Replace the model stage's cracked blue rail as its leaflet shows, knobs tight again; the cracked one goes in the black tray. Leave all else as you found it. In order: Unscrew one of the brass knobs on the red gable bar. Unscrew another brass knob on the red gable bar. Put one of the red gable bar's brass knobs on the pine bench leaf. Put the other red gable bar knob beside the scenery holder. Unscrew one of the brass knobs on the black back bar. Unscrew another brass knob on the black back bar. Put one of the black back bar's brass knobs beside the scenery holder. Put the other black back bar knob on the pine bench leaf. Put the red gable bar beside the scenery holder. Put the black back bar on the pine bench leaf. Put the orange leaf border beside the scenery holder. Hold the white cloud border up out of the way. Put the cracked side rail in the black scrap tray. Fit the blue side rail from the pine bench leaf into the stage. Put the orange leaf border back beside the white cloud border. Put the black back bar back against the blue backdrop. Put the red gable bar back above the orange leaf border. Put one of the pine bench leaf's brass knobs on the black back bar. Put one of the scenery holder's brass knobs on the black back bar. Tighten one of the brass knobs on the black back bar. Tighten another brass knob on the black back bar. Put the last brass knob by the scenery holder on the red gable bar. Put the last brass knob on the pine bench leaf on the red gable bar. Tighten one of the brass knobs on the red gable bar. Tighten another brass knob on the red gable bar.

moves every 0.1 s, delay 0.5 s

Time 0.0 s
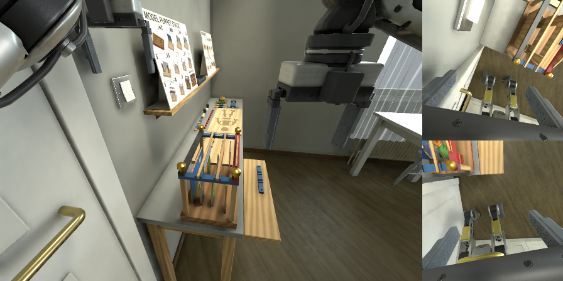C530 R539538310500600500600500501110e599514286 L451513348500600500600500501110e463491285 E499530

hold
R500497500 L500497500
R500491500e500491500 L500491500e500491500
R500482500e500482500 L500483500e501482500
R500476500e500477500 L500476500e498478501
R500474500e499477500 L500473500e493477501
R500476500e499478500 L500476500e495478500
R500480500e500480500 L500480500e500480500
R500484500e501481500 L500483500e504482500
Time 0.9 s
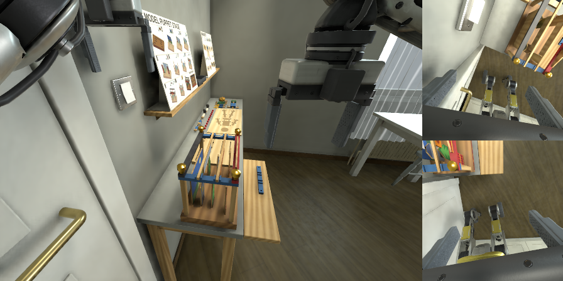C530 R539537310500600500600500501110e599514286 L451513348500600500600500501110e462491285 E499530

R500489500e502485500 L500489500e509483499
hold
hold
hold
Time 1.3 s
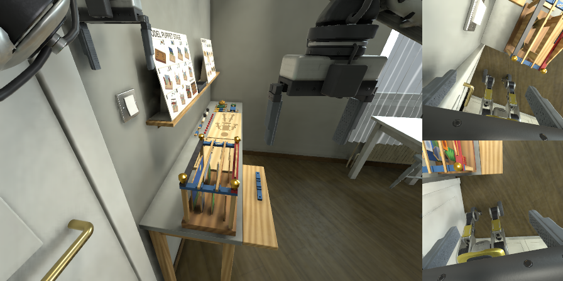C530 R539536310500600500600500501110e599515286 L451511348500600500600500501110e460492285 E499530

hold
L500499500
E498505
E491525
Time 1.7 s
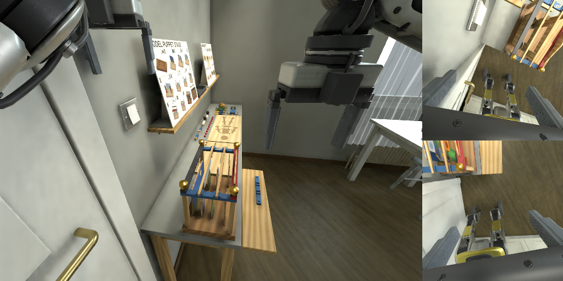C530 R539538310500600500600500501110e599515286 L451514348500600500600500501110e463491285 E499530

E482550
E476566
E478560
hold
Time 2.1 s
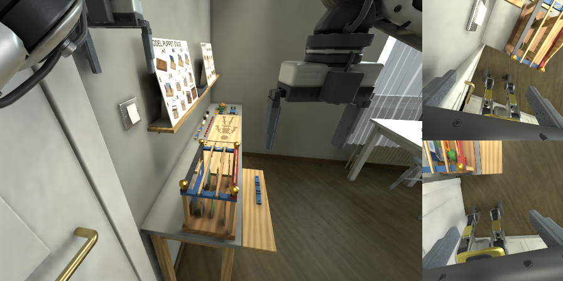C530 R539538310500600500600500502110e599514286 L451513348500600500600500502110e462491285 E499530

hold
hold
hold
hold
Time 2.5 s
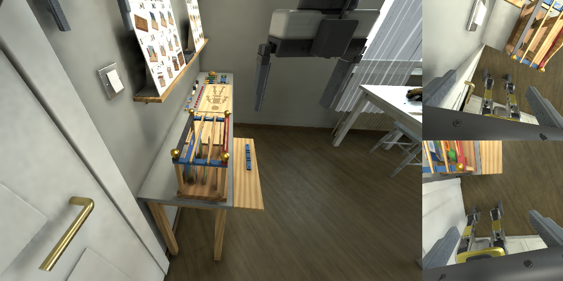C543 R532533315500600500600500510110e594509296 L441508345500600500600500510110e458486283 E494543

hold
hold
E495501
E476501
E445500
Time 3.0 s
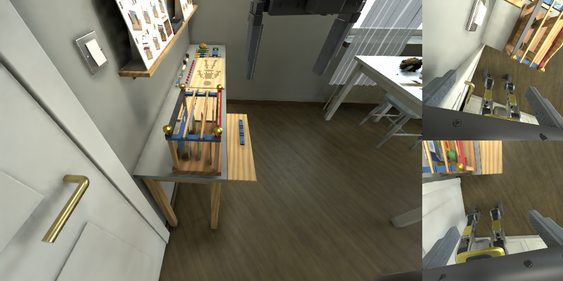C547 R530532316500600500599500512110e593508299 L438507345500600500599500512110e457485283 E493547

E411500
E384500
E370500
E370500
E385500
E414500
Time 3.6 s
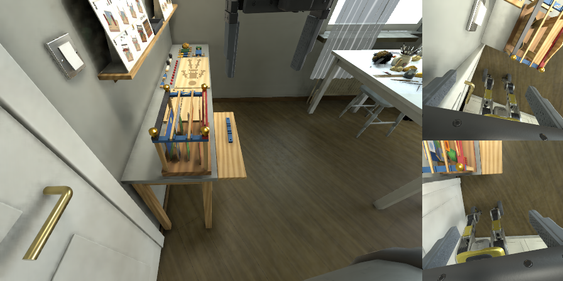C547 R513532321500600500595500531110e578508315 L417507331500600500595500531110e447485274 E482547

E449500
hold
hold
hold
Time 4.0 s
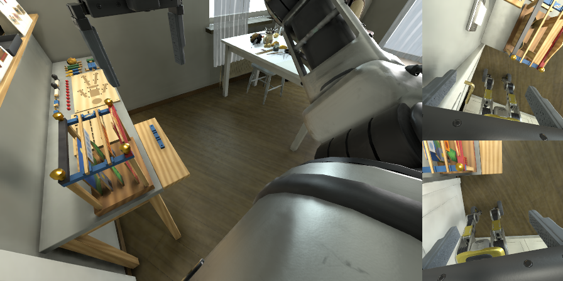C547 R463532314500600500565500576110e521508344 L377507272500600500565500576110e432485240 E450547

hold
hold
hold
E503500
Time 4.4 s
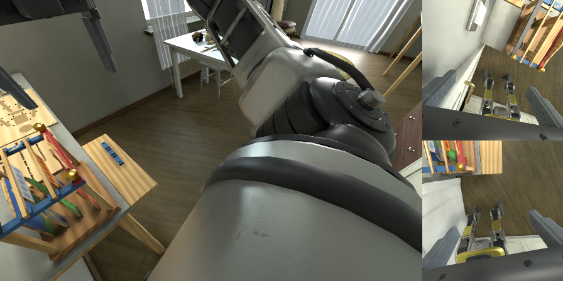C547 R449532306500600500550500586110e500508346 L371507250500600500550500586110e431485228 E440547

E519500
E548500
E582500
E611500
E629500
E632500
E619500
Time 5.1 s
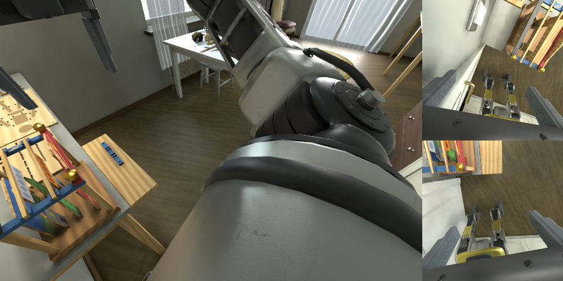C547 R452532308500600500554500584110e505508345 L372507255500600500554500584110e431485230 E442547

E593500
E558500
hold
hold
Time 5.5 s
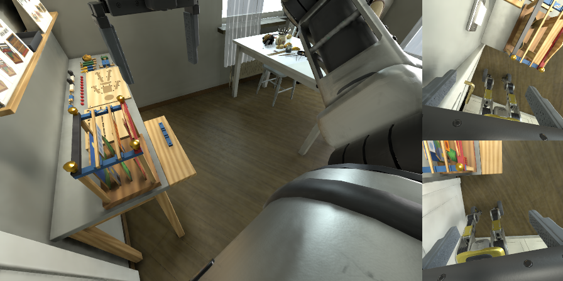C547 R493532321500600500586500550110e557508330 L398507311500600500586500551110e439485262 E470547

hold
hold
hold
hold
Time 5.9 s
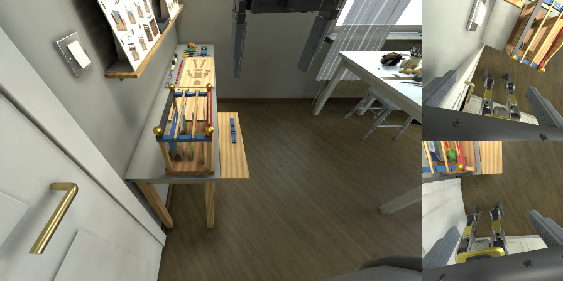C547 R528532317500600500599500514110e591508301 L436507343500600500599500514110e456485282 E492547

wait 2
Le497494496
hold
Le495493495
Le494492495
Le493493495
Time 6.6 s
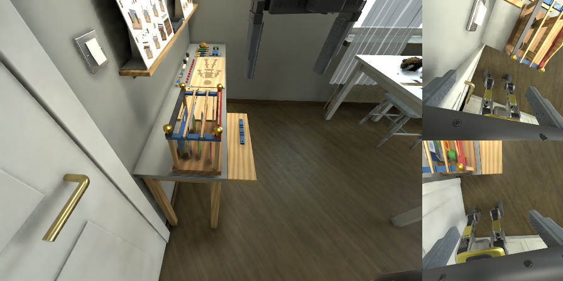C547 R530532316500600500599500512110e593508299 L439507345500600500599500512110e457485283 E493547

hold
hold
hold
B500500499
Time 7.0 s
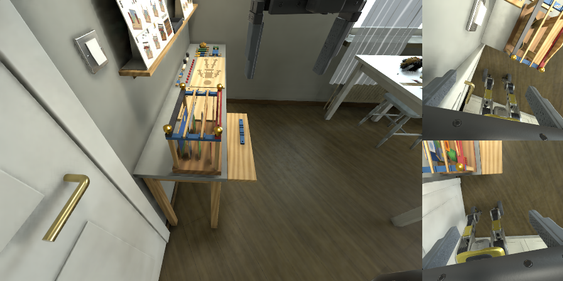C547 R530532316500600500599500512110e593508299 L439507345500600500599500512110e454482281 E493547

B501500495
B503500489
B505500482
B506500476
R501500500 B507500470
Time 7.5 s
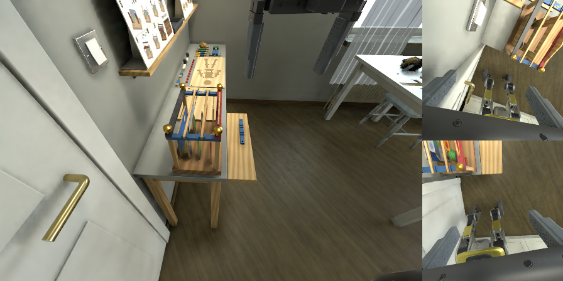C547 R530531316500600500599500512110e593508299 L439507345500600500599500512110e453481280 E493547

L501500500 B508500465
B510499459
B512499454
L501500501 B513499448
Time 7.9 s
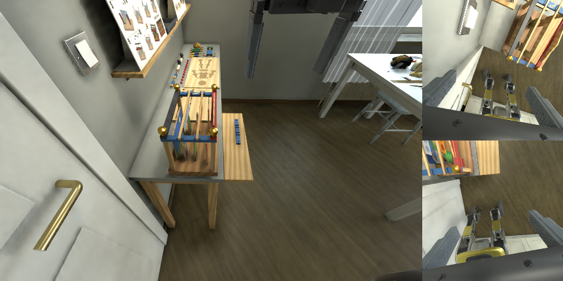C547 R530531316500600500599500512110e593508299 L439507345500600500599500512110e454481280 E493547

B514500443
B515500439
B516499435
B516498432
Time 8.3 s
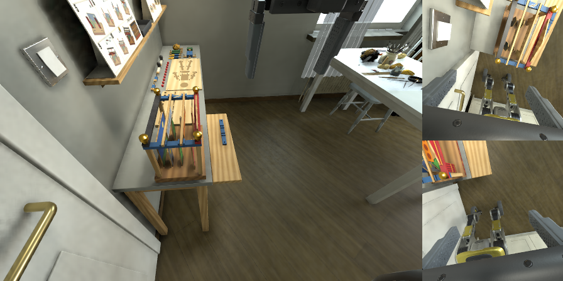C547 R530531316500600500599500512110e593508299 L439507345500600500599500512110e454481281 E493547

B517499428
R501500499 B518499425
L500500500 B519499422
B520498420
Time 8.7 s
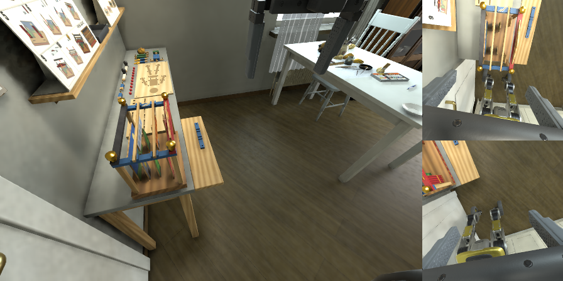C547 R530531316500600500599500512110e593508299 L439507345500600500599500512110e454481281 E493547

B520498418
R501500500 B520498417
B520499417
B520499416
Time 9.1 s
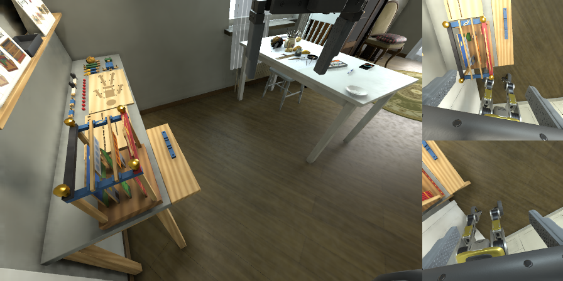C547 R530531316500600500599500512110e593508299 L439507345500600500599500512110e454481281 E493547

B520499416
B521498417
B520498418
B520498420
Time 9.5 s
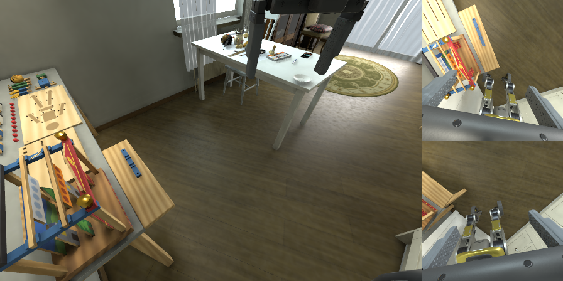C547 R530531316500600500599500512110e593508299 L439507345500600500599500512110e453481281 E493547

B519499422
B518499424
B518499427
R500500500 B517499430
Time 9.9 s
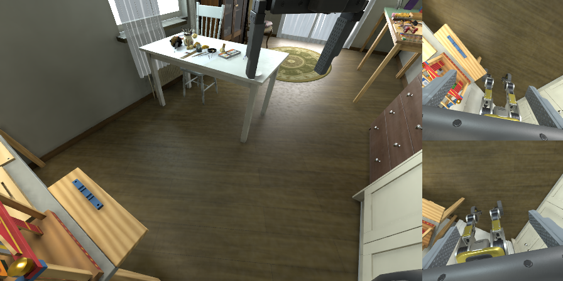C547 R530531316500600500599500512110e593508298 L439507345500600500599500512110e453481281 E493547

B516499434
B515499438
B514499442
B513499447
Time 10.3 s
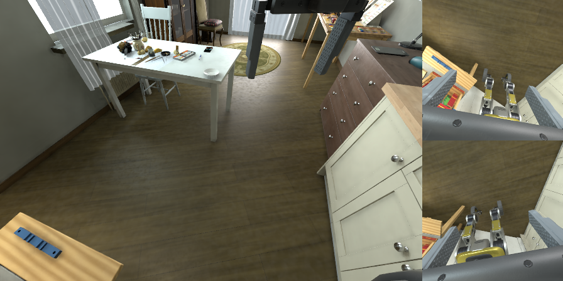C547 R530531316500600500599500512110e591508300 L439507345500600500599500512110e452481278 E493547

B512500452
B510500458
L499500499 B509500463
L499499499 B508500469
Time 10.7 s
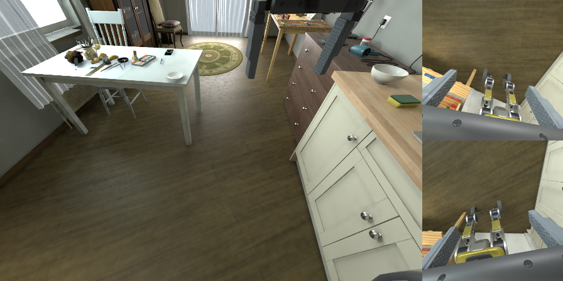C547 R530532316500600500599500512110e593508299 L439507345500600500599500512110e453481281 E493547

R499500500 B506500475
B504500481
L499500499 B503500487
L499500499 B502500493
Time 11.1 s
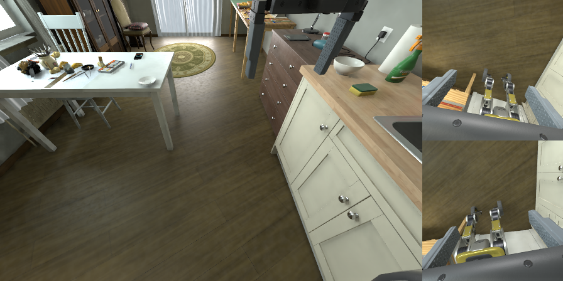C547 R530531316500600500599500512110e593508299 L439507345500600500599500512110e454481281 E493547

B502500499
B504500505
B508500512
B513500519
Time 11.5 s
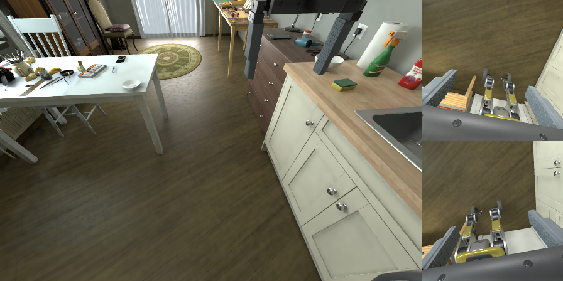C547 R530532316500600500599500512110e593508299 L439507345500600500599500512110e453481281 E493547

B518500525
R499500501 L499501501 B523500530
R499500501 B527501536
B531501542
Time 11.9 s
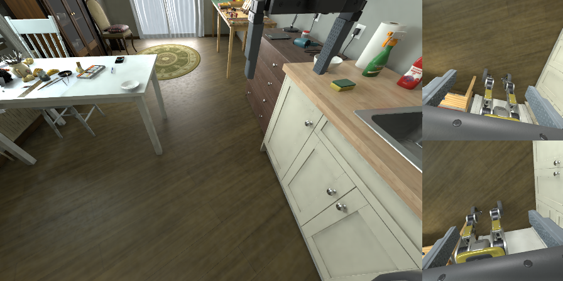C547 R530531316500600500599500512110e593508299 L438507345500600500599500512110e453481281 E493547

L498500500 B535502547
B538502552
B541502557
R499500500 B545502561
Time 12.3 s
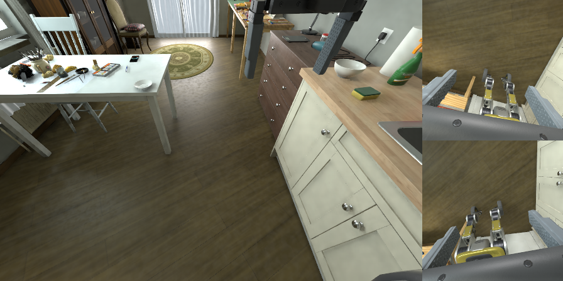C547 R530531316500600500599500512110e592508299 L438507345500600500599500512110e453481281 E493547

B548503565
B551504569
L499501500 B553504573
B555504576
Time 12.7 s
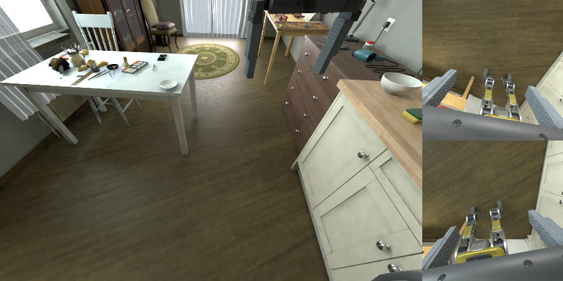C547 R530531316500600500599500512110e594508295 L438507345500600500599500512110e455481279 E493547

R499500500 B557504578
L499500500 B558504580
B559504582
R499500500 B561505583
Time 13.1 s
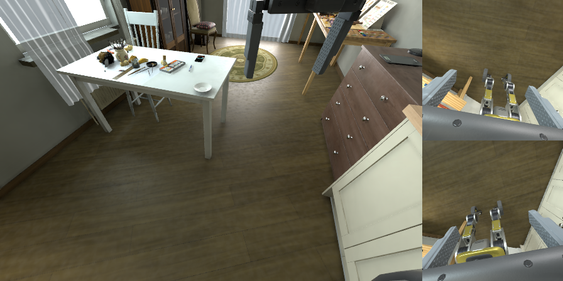C547 R530531316500600500599500512110e592508299 L438507345500600500599500512110e453481280 E493547

B561505583
B561505584
B561504584
B561504583
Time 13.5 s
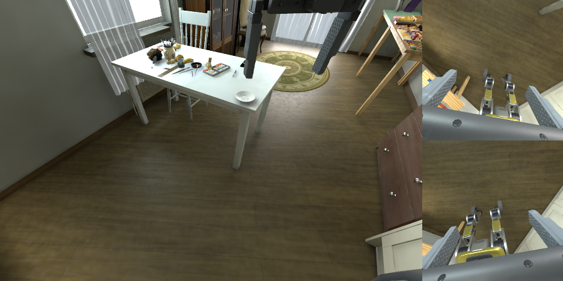C547 R530531316500600500599500512110e592508299 L438507345500600500599500512110e453481280 E493547

B560505582
B558505580
B557504578
B555503575
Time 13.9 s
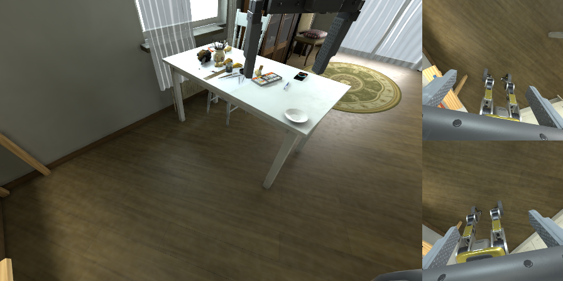C547 R530531316500600500599500512110e592508299 L438507345500600500599500512110e453481280 E493547

B553503572
B550503569
B548503566
B545503562
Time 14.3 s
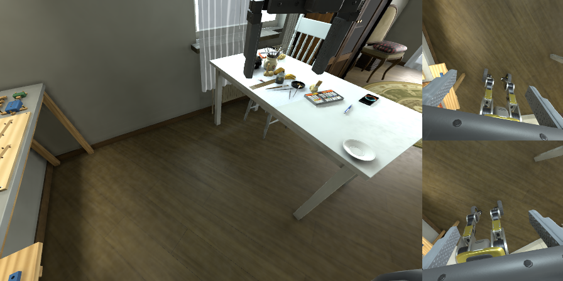C547 R530532316500600500599500512110e592508299 L438507345500600500599500512110e454481280 E493547

B541503557
B537502552
B534501547
R501500499 L501499499 B531501541
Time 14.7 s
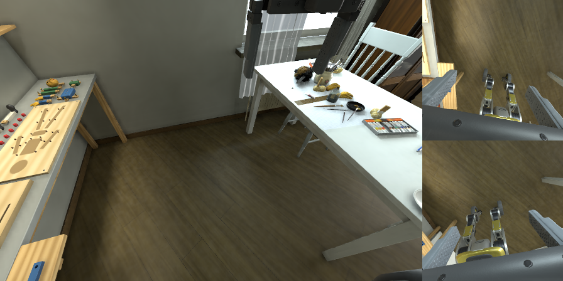C547 R530532316500600500599500512110e592508299 L438507345500600500599500512110e453481280 E493547

L501500500 B527501535
L501500500 B522500530
B517500525
B513500518
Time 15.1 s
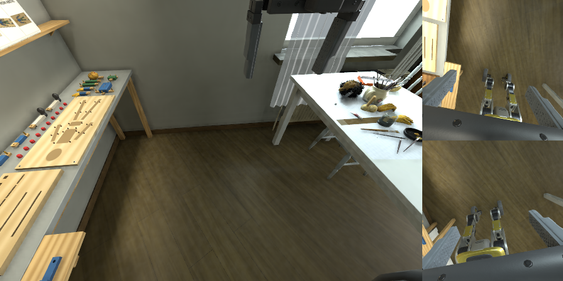C547 R530531316500600500599500512110e592508299 L438507345500600500599500512110e454481280 E493547

R501499499 L501500500 B509500512
L501500500
B502500505
B504500512
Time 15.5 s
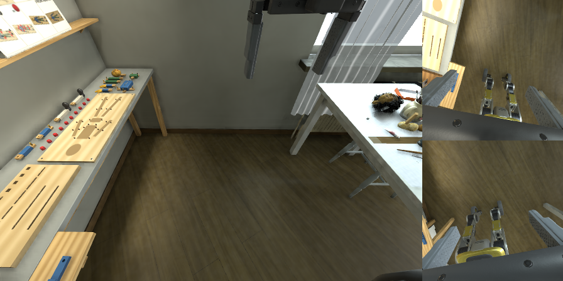C547 R530532316500600500599500512110e592508299 L438507345500600500599500512110e454481280 E493547

B507500524
L498501502 B511501536
L498501501 B515501546
B517501555
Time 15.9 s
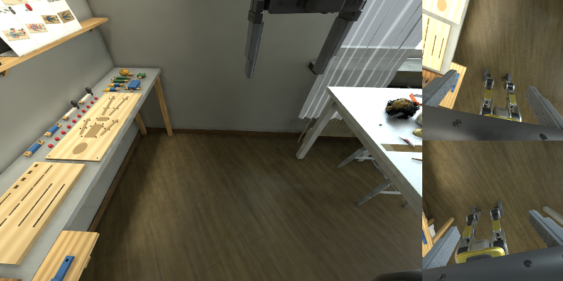C547 R530531316500600500599500512110e592508299 L439507345500600500599500512110e453481280 E493547

R499501501 L499500500 B519501563
L499500499 B521501569
B522501573
R499500500 B523502575
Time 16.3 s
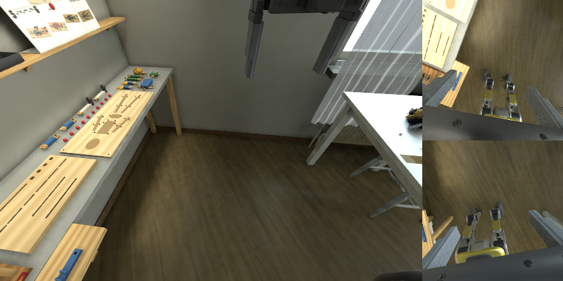C547 R530531316500600500599500512110e592508299 L438507345500600500599500512110e453481281 E493547

B524502577
B523502576
B522501573
B521501568
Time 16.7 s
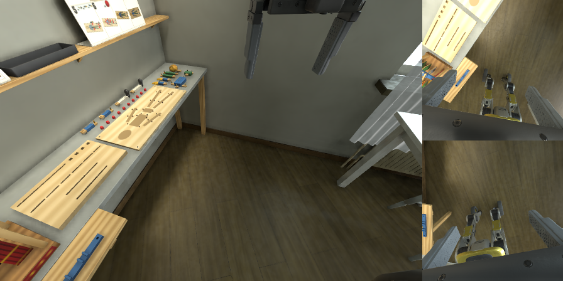C547 R530532316500600500599500512110e592508299 L438507344500600500599500512110e454481280 E493547

B519501563
B517501555
B514501546
B511501536
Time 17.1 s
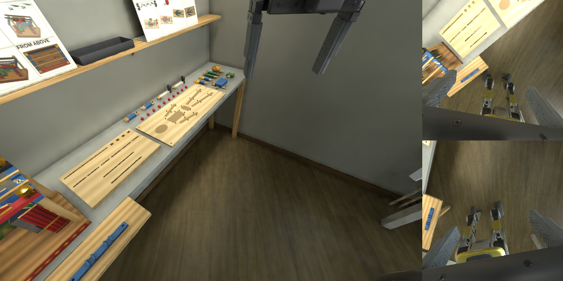C547 R530532316500600500599500512110e592508299 L438507345500600500599500512110e454481280 E493547

B508500526
R501500499 L501500500 B504500514
R502500499 L502500501
L502499500
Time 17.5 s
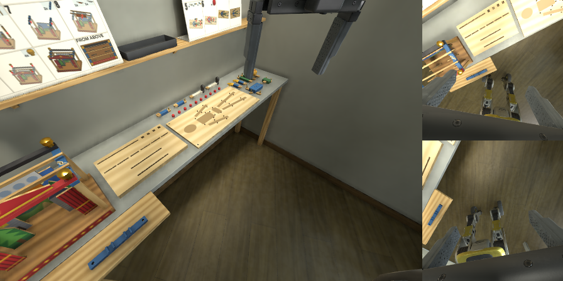C547 R530532316500600500599500512110e592508299 L438507345500600500599500512110e454481280 E493547

hold
hold
R500500501
hold
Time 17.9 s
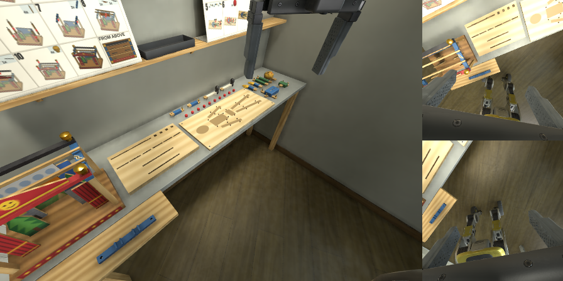C547 R530532316500600500599500512110e593508299 L438507345500600500599500512110e454481280 E493547

hold
hold
B502500505
B505500515
